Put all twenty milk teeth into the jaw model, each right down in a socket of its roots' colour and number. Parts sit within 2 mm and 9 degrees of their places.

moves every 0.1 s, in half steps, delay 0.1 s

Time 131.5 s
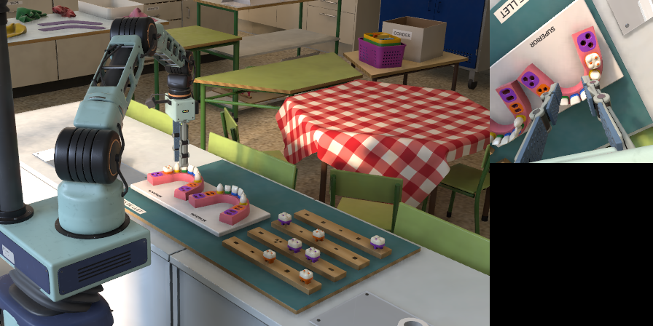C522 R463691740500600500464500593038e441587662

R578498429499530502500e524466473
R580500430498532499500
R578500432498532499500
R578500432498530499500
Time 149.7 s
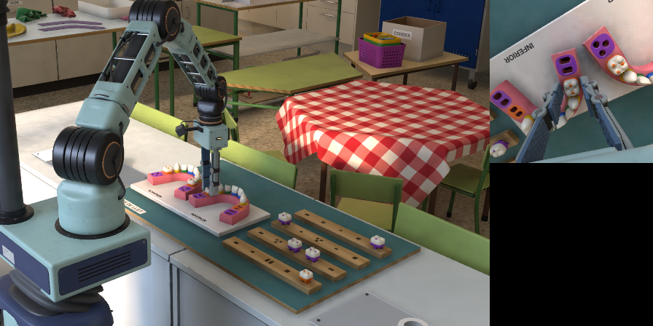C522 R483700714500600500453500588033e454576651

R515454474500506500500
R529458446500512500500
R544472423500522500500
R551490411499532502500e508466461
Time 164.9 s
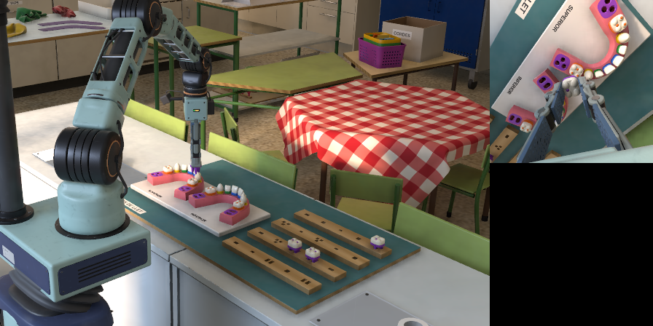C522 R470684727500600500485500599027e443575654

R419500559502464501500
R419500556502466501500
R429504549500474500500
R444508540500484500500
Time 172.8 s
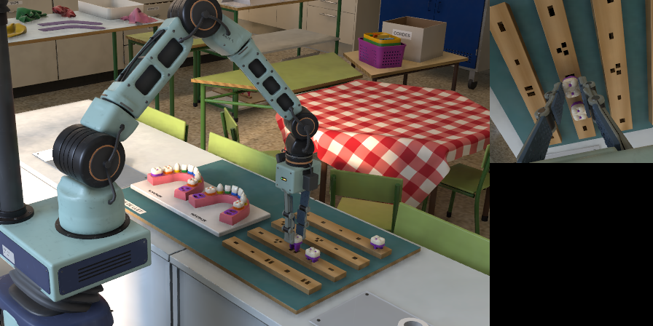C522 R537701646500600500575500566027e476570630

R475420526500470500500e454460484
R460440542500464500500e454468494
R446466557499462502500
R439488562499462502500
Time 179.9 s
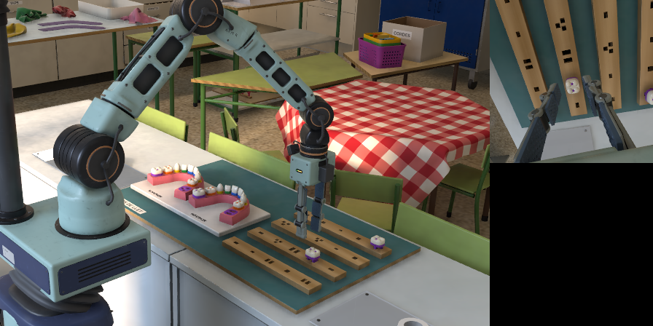C522 R544693637499600500572501569041e479568624

R506526495
R500512500500500497500
R500504500
hold
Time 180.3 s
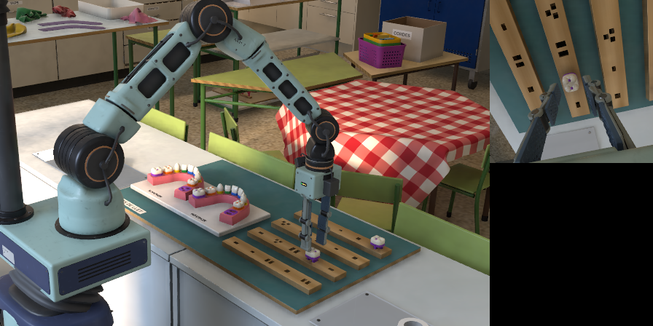C522 R547699635500600500575500566041e482571624

hold
R498508499
R498516499
R498520499
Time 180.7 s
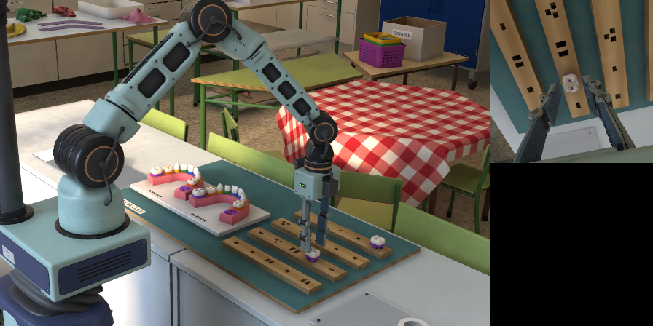C522 R547700635500600500575500566041e482571624

R500520500
R500516500
R502510501500502500479
hold
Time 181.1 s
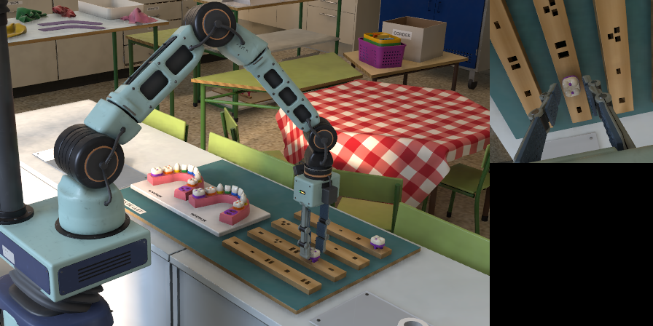C522 R546704635500600500575500566041e484573625

R500502500500500500500
hold
hold
hold
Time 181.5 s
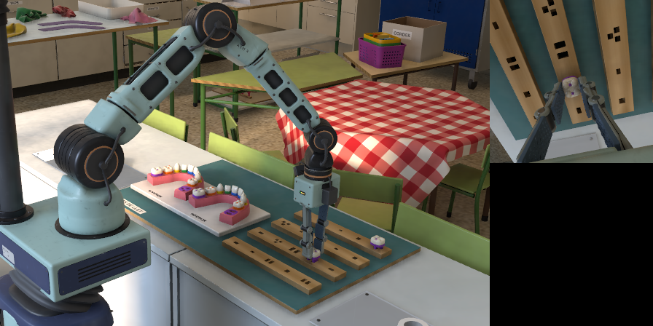C522 R547705635500600500575500566027e485574625

hold
R500486500500500500504
R500466500500502500500
R498440503500510500500
R492426507500522500500e460466502
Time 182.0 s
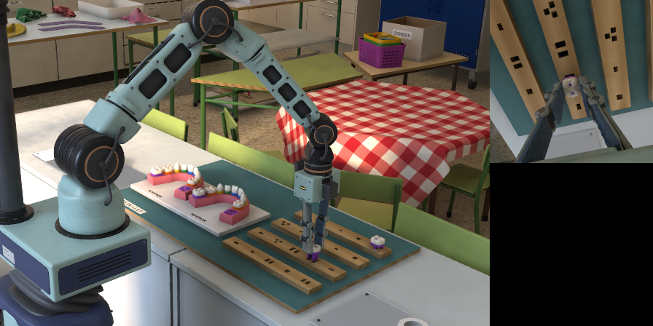C522 R547701635500600500576500565027e483572624

R484428518500530500500
R472440529500536500500
R462462539499538502500
R454482546499536502500
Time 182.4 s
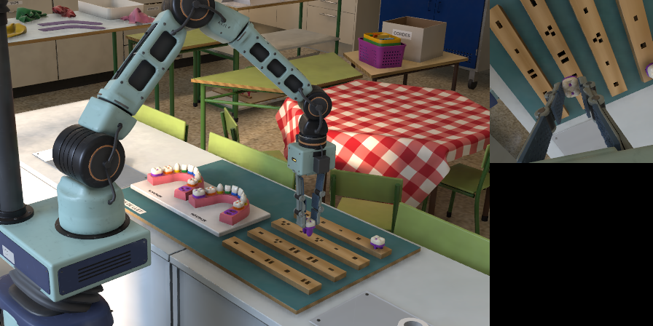C522 R543687638500600500588499548027e473564625

R451494550500536500500
R448498551500538500500
R448500551500538500500
R448500554500536500500e457498530
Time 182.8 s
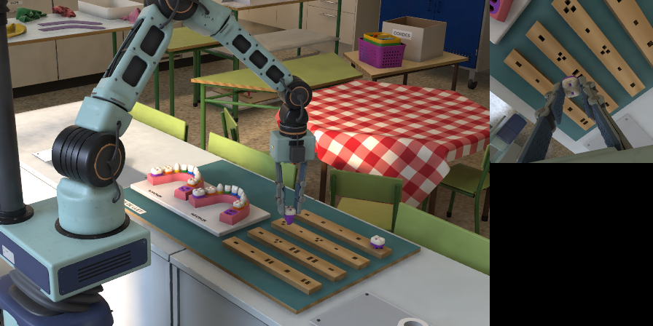C522 R531684650500600500598500518027e465562630

R451500550500536500500
R450500552500538500500
R448500551500538500500
R448500551500538500500
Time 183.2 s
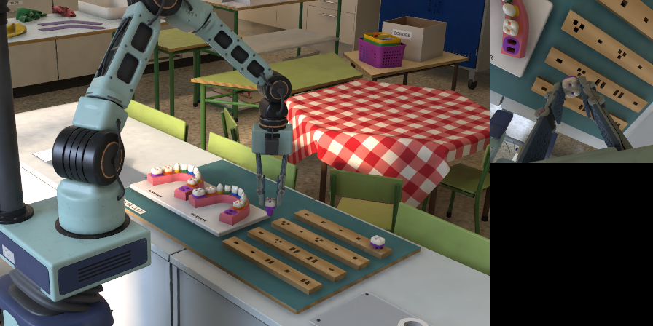C522 R521684660500600500600500493027e455562636

R448500551502538501500
R450500552502536501500
R450500552500536500500e456508524
R450500552500536500500e453510524
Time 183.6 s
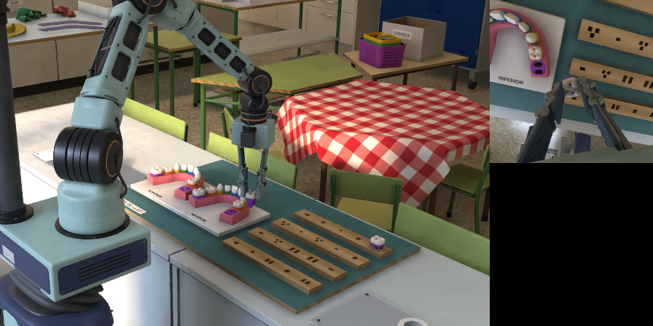C522 R509684673500600500593500463027e447562640

R449502549500534500500
R456506544500528500500
R468510531500516500500
R484512518502506501500
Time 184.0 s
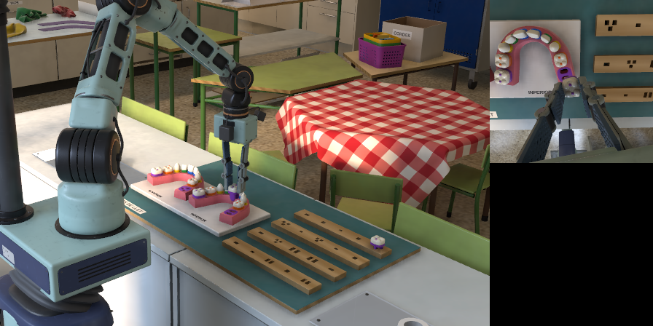C522 R498685683500600499582500442027e438564645

R494508508
R499502502
hold
hold
R500514500498502499500
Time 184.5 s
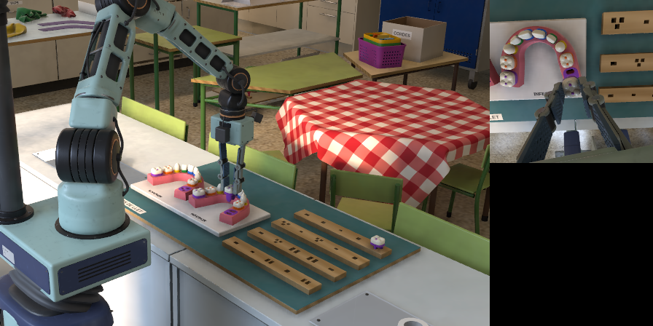C522 R497686684499600500581501441027e437565646

R500528500
R500536500
R501534498
R500530500
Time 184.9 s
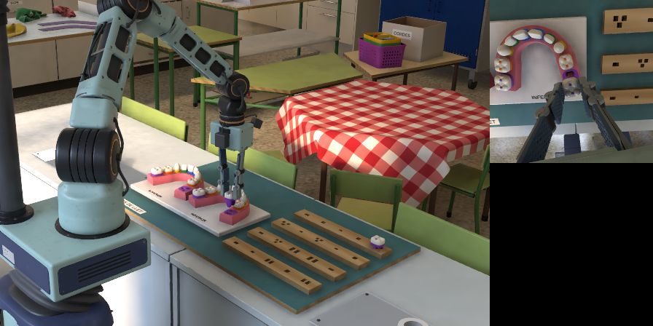C522 R497691684500600499580500440027e438568648

R498526499
R501524498501500498500
R501522498
R500518497
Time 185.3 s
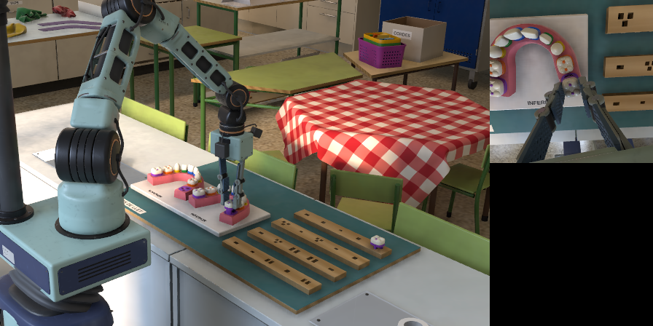C522 R497697684500600499580500440027e440570650

R500512497
R500506497
hold
R501502498
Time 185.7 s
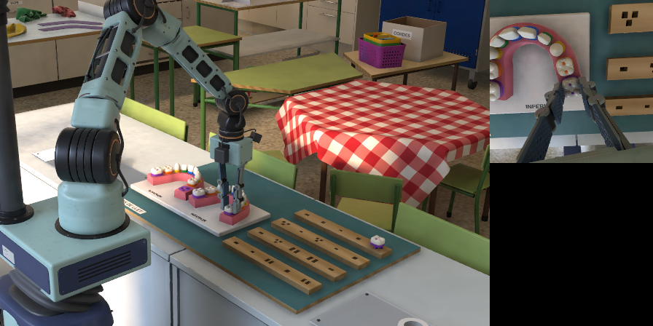C522 R497700685500600500580500440027e441571651

hold
R501502498500500500510
hold
hold
hold
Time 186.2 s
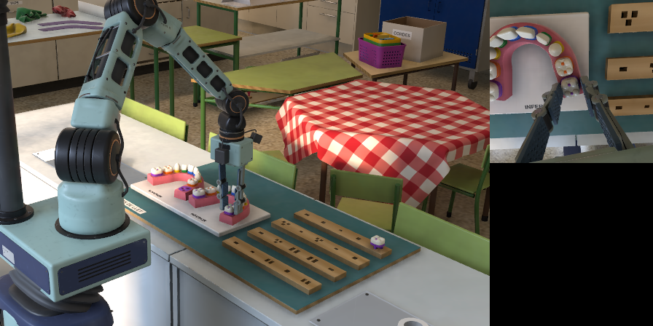C522 R497701684500600500580500440037e441572651

hold
hold
R500484500
R503468500500500500504
R522456492499494502500e500486487
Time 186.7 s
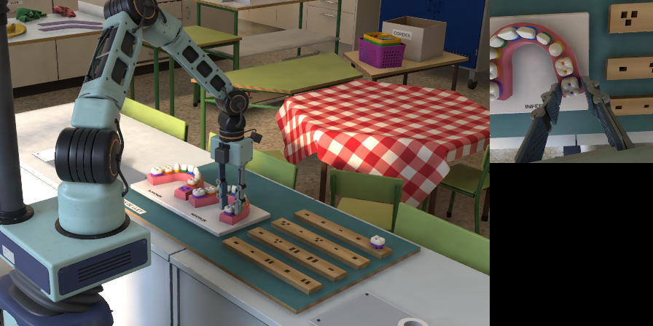C522 R497699684500600500580500440037e441571651

R548456484499486502500
R568472477500476500500
R578490472500468500500
R582500470500466500500
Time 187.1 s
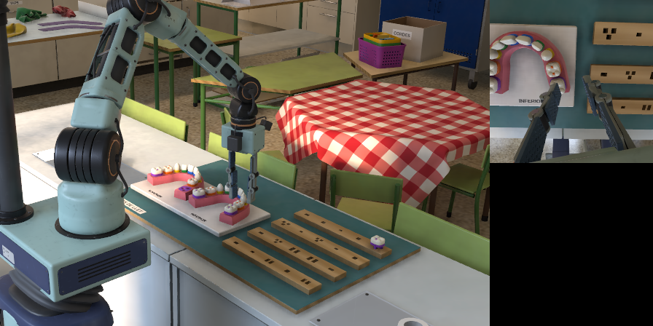C522 R506691681500600500586500449041e444568647

R583502471500464500500
R583500471500464500500e559520493
R582500473500464500500
R580502471500464500500
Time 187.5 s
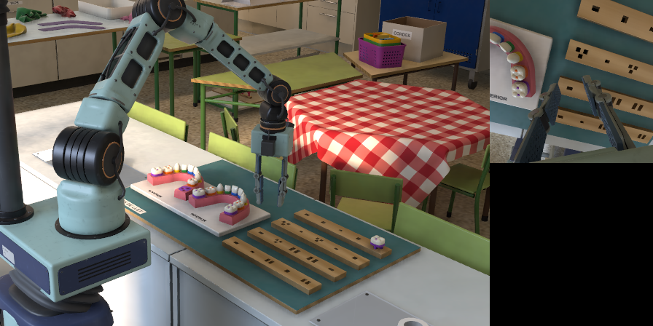C522 R524691675500600500597500474041e458571645

R582500470500464500500
R582500470500466500500
R583500471500464500500
R582502473501464498500
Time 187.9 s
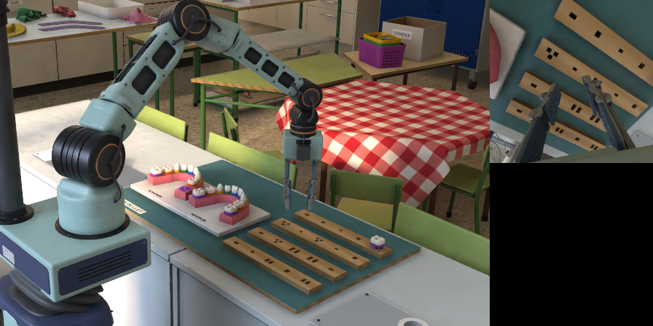C522 R540691669499600500600501498041e472577642

R582502470501464498500
R583500471501464498500e555540482
R583500471500464500500
R582502473500464500500
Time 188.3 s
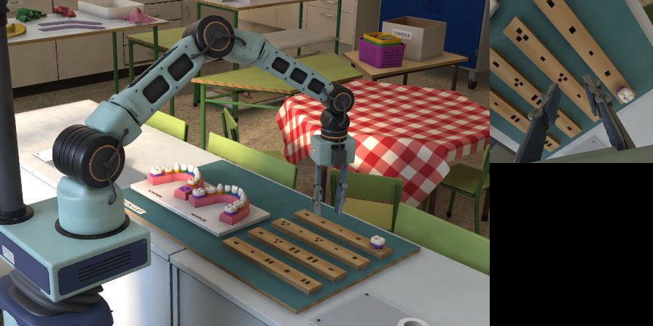C522 R560691661499600500596501528041e485585637

R583502471501464498500
R583506471501466498500
R578512474501466498500
R563528478501472498500
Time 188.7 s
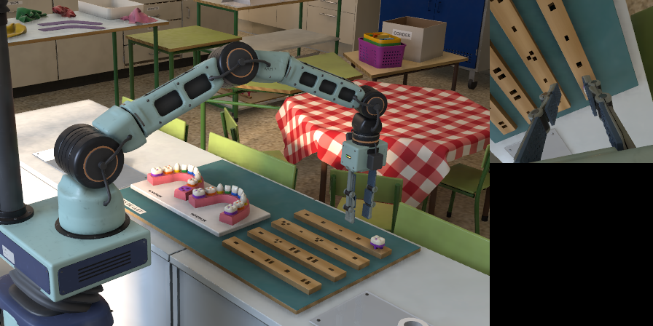C522 R578691655499600500585501553041e498598630

R545538484501480498500
R525536494501488498500
R510526500
hold
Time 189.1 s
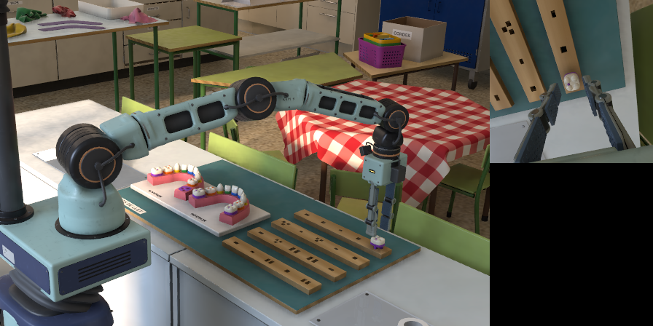C522 R588698651499600500575501566041e507613624

R502502501
hold
hold
R498506499
R498514496498502499500
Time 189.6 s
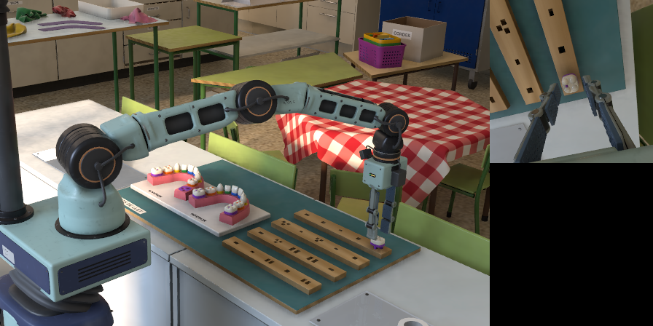C522 R589699651500600500575500566041e507614624

R498520499
R500520500
R500516500
R500510500500500500479
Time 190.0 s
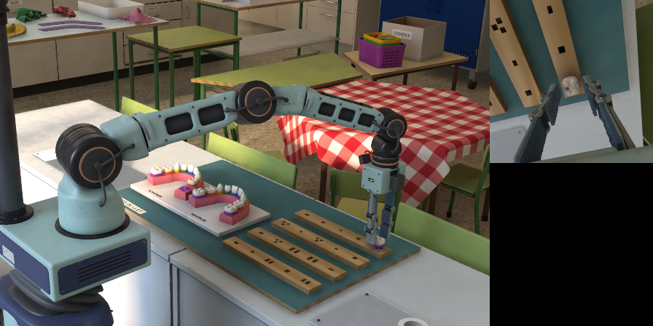C522 R588703651500600500576500565041e507615625

hold
R500502500
hold
hold
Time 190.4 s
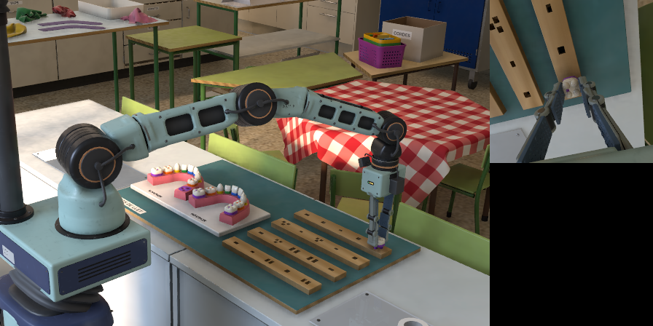C522 R588704651500600500576500565027e507615625

R500484500
R499462502
R494432505500506500504
R481414511499512502500
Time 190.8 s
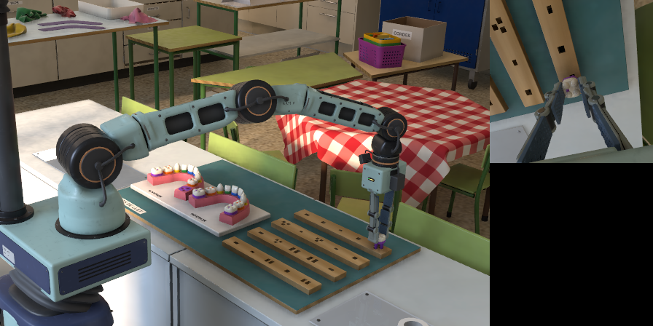C522 R588701651501600500576500565027e506613625

R455422526499520502500
R428448538500528500500e439406539
R411474550500530500500e428414548
R407490552499530502500e429436543
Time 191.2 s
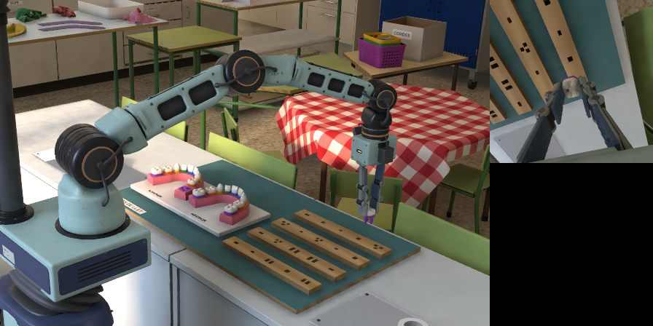C522 R579686656500600500584500554027e498596629

R404500552499530502500e431446540
R403500554500530500500e432452536
R404498552500530500500e433460531
R403500554499530502500e434468530
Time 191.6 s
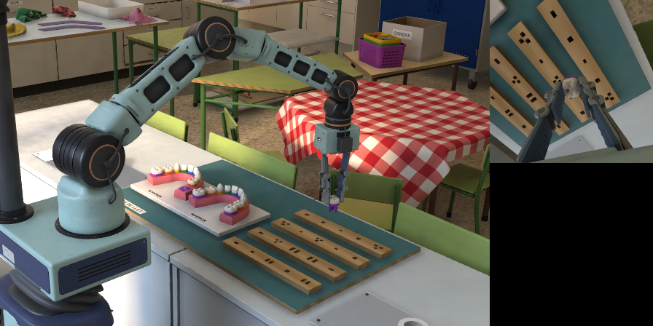C522 R561685667500600500593500536027e482583638

R404498555499530502500e435472528
R406498553500530500500e435474525
R403500554502530501500e433480524
R404500555502530501500
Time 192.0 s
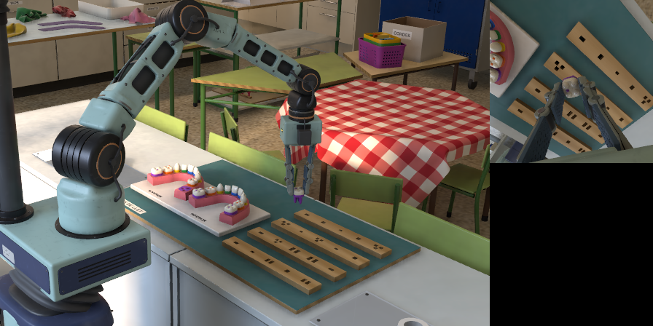C522 R537684680501600500599500511027e467576644

R404500555499530502500
R406498553500530500500
R403500554500530500500
R403500554500530500500
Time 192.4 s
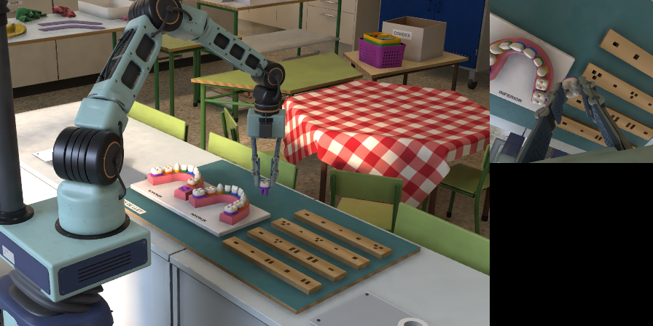C522 R516684692500600500599500488027e453572648

R404500555500530503500
R404500555500530503500e438504518
R406500553500528500500
R404500555500530500500
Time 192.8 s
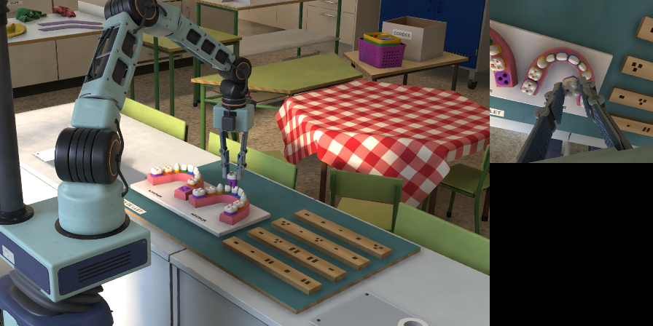C522 R495684704500600500594500466027e439572652

R404500555500530500500
R410500551502528501500
R420502544502520501500
R433506537502514501500e460516509
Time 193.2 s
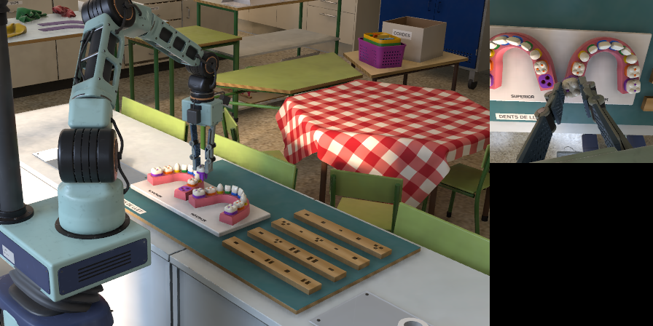C522 R475684716500600499584500446027e427574655

R458510525e473516509
R476512514e487510507
R492508504e498502503
hold
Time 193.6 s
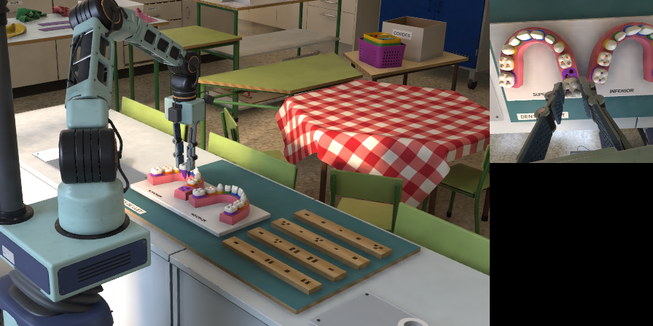C522 R464686721500600500581500441027e420577657

hold
hold
R500514500
R501528498
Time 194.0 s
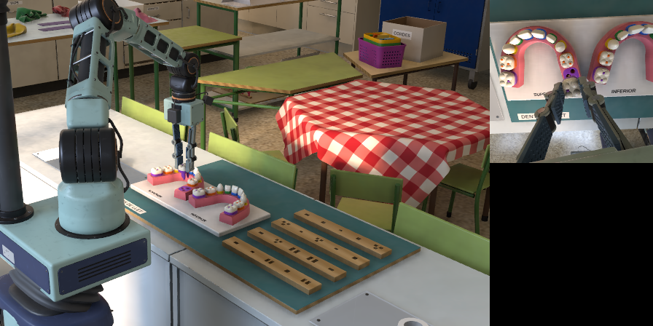C522 R464687721499600500581501441027e421577657

R501534498498502499500
R500532500
R499530502
R500528500
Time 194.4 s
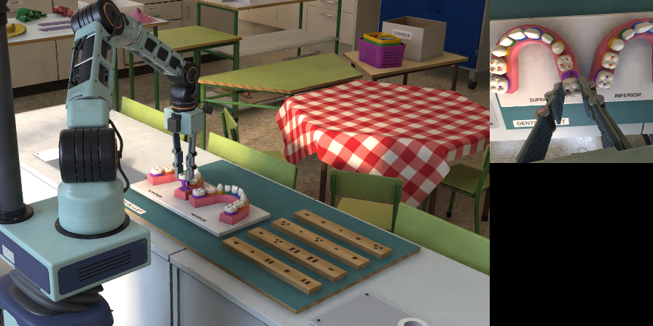C522 R464694721500600499580500440027e421580659

R501524498
R501522498
R500518497500500500500
R500514497
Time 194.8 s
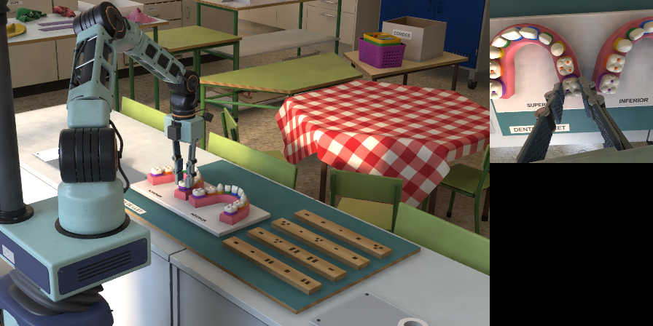C522 R464699722500600500580500440027e421582660

hold
hold
R500502497497500500510
hold
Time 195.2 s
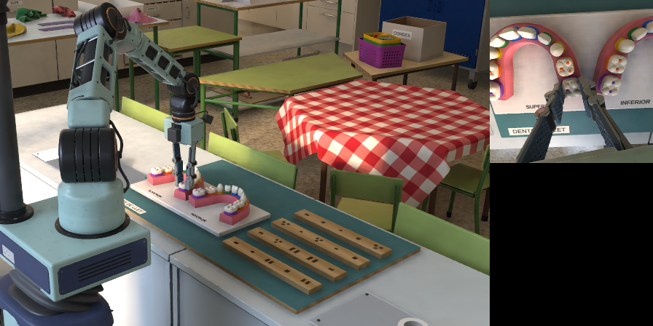C522 R464700722500600500580500440027e422583661

R501502498500500500500
hold
R500496500
R500482500
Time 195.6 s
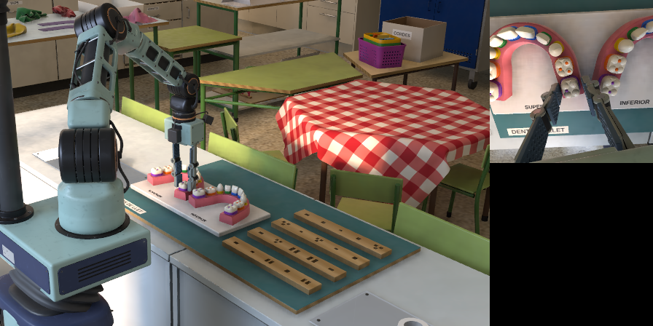C522 R464701721500600500580500440037e422583661

R500464500500500500540
R499434502500500500540
R499410502500500500540
R500396500500500500532e490460470
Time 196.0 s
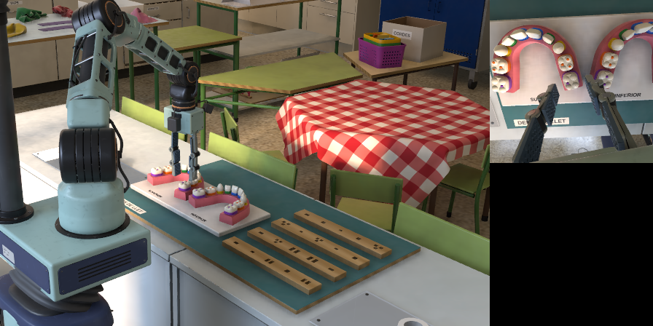C522 R464690722500600500580500441054e421579658

R500396500
R499410502
R502426501
R502450501
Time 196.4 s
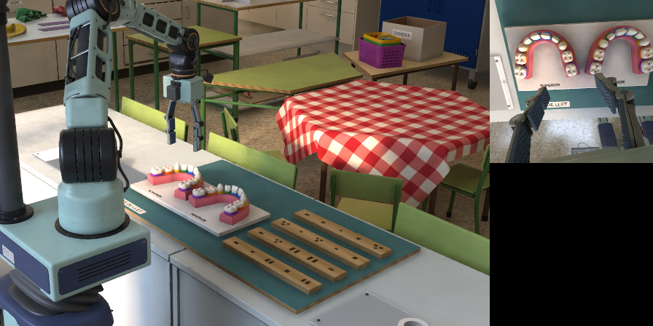C522 R464669721500600501580500440080e420570651

R499470502
R500488500
R500496500
hold
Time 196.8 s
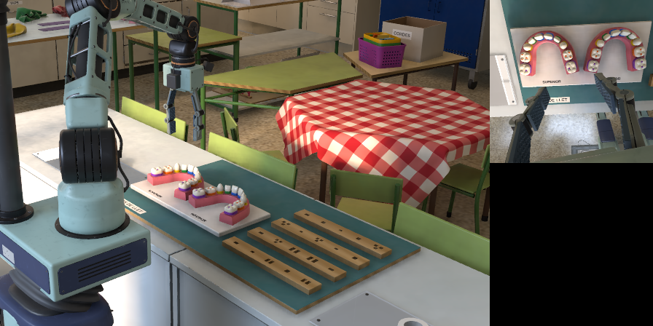C522 R464663721500600500580500441080e421568649

hold
hold
hold
hold
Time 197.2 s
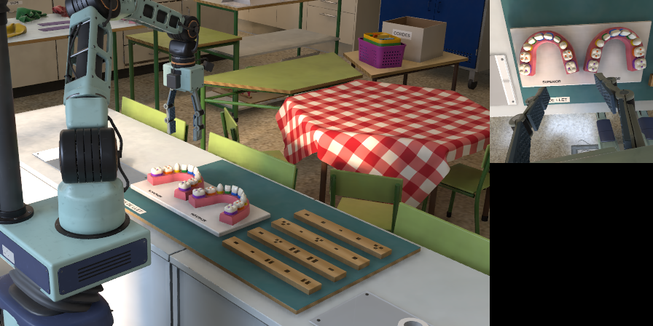C522 R464663721500600500580500441080e421568649

hold
hold
hold
hold
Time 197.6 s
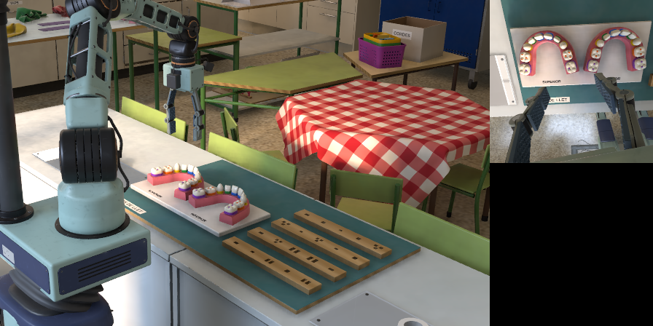C522 R464663721500600500580500441080e421568649

done
